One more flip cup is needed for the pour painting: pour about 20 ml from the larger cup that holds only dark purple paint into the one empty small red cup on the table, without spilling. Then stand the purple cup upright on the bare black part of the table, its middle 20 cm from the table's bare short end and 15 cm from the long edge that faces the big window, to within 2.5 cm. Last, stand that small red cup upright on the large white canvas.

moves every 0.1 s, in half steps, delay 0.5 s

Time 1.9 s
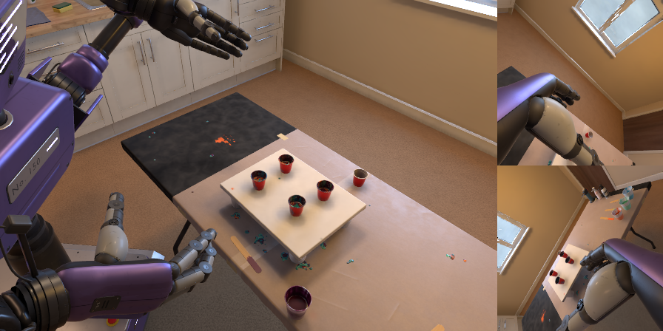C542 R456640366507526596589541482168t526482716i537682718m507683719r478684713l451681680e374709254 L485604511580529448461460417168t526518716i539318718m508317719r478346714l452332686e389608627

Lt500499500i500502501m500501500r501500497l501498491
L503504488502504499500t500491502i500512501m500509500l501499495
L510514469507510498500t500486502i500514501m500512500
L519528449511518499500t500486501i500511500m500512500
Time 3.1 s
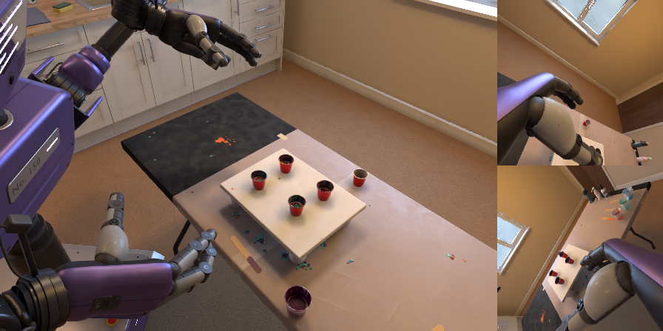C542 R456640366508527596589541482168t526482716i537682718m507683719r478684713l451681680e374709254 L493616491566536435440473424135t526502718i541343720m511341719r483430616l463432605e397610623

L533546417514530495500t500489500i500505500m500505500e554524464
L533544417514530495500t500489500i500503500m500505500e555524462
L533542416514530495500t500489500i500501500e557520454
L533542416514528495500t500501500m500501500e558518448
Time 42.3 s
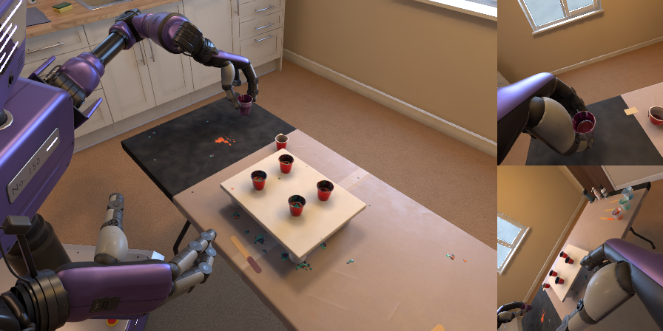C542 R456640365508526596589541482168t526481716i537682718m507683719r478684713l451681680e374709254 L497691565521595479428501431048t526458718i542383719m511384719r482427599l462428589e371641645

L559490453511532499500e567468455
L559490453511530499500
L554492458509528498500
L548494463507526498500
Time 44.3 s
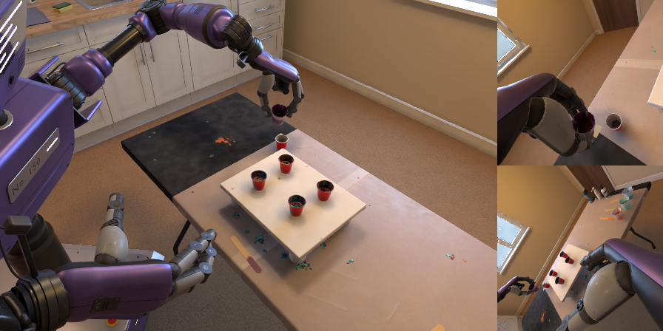C542 R456640365507526596589541482168t526481716i537682718m507683719r478684713l451681680e374709254 L528687541501600495401501485048t526458718i542383719m511384719r483425598l461427589e402625625

hold
hold
hold
hold
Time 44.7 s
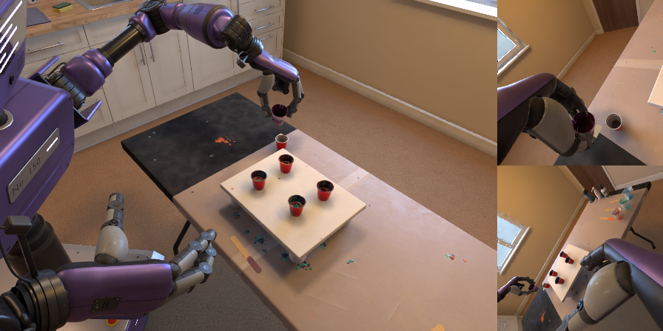C542 R456640365507526596589541482168t526481716i537682718m507683719r478684713l451681680e374709254 L528687541501600495401501485048t526458718i542383719m511384719r483425598l461427589e402625625

hold
hold
hold
hold
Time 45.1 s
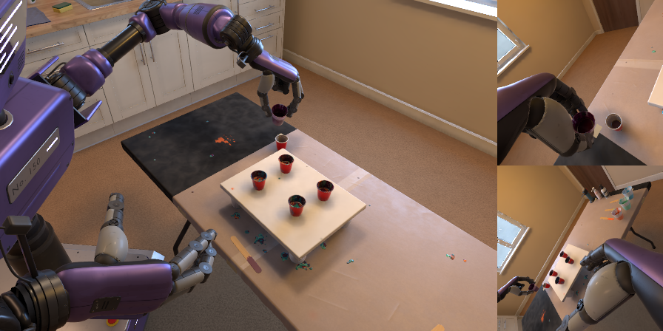C542 R456640365507526596589541482168t526481716i537682718m507683719r478684713l451681680e374709254 L528687541501600495401501485048t526458718i542383719m511384719r483425598l461427589e402625625

hold
hold
hold
hold
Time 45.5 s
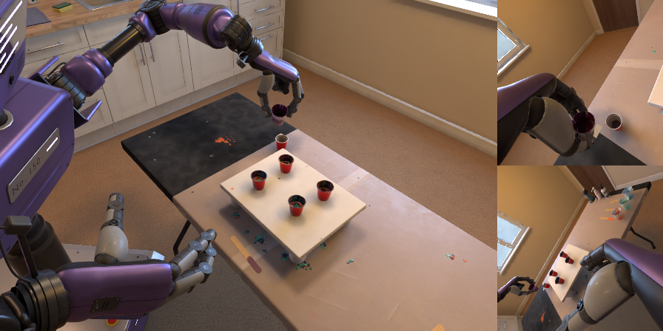C542 R456640365507526596589541482168t526481716i537682718m507683719r478684713l451681680e374709254 L528687541501600495401501485048t526458718i542383719m511384719r483425598l461427589e402625625

hold
hold
hold
hold
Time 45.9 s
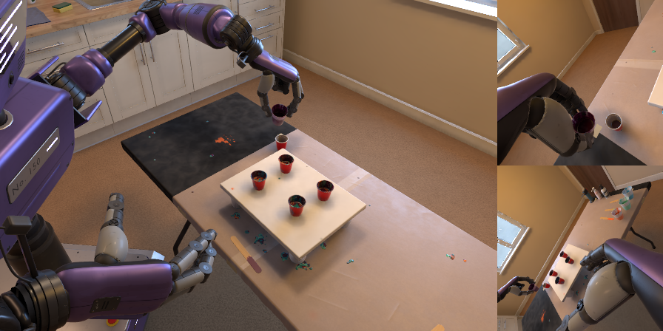C542 R456640365507526596589541482168t526481716i537682718m507683719r478684713l451681680e374709254 L528687541501600495401501485048t526458718i542383719m511384719r483425598l461427589e402625625

hold
hold
hold
hold
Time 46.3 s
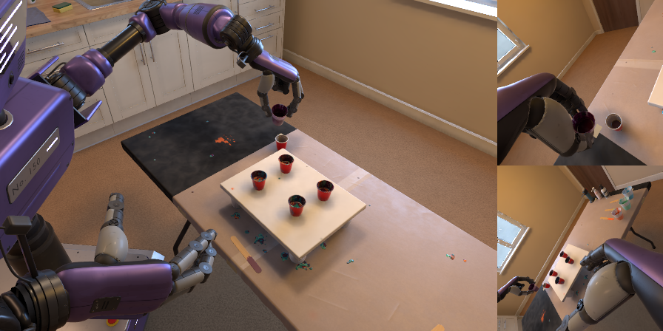C542 R456640365507526596589541482168t526481716i537682718m507683719r478684713l451681680e374709254 L528687541501600495401501485048t526458718i542383719m511384719r483425598l461427589e402625625

hold
hold
hold
hold
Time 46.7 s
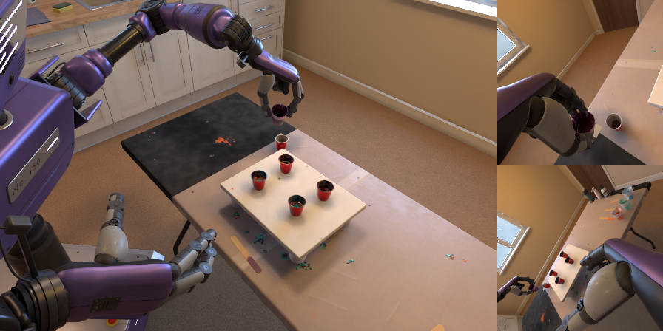C542 R456640365507526596589541482168t526481716i537682718m507683719r478684713l451681680e374709254 L528687541501600495401501485048t526458718i542383719m511384719r483425598l461427589e402625625

hold
hold
hold
hold
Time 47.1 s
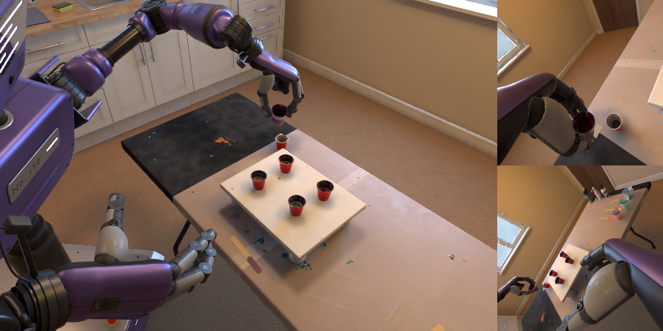C542 R456640365507526596589541482168t526481716i537682718m507683719r478684713l451681680e374709254 L528687541501600495401501485048t526458718i542383719m511384719r483425598l461427589e402625625

hold
hold
hold
hold
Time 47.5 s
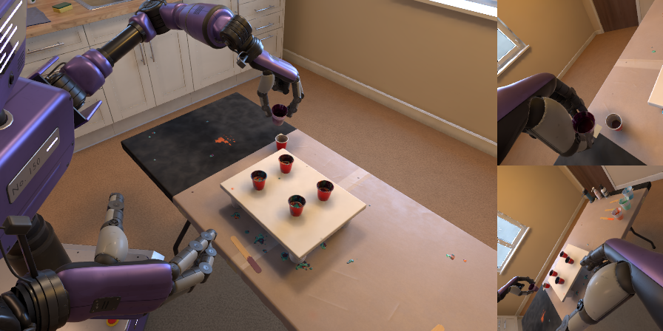C542 R456640365507526596589541482168t526481716i537682718m507683719r478684713l451681680e374709254 L528687541501600495401501485048t526458718i542383719m511384719r483425598l461427589e402625625

hold
hold
hold
hold
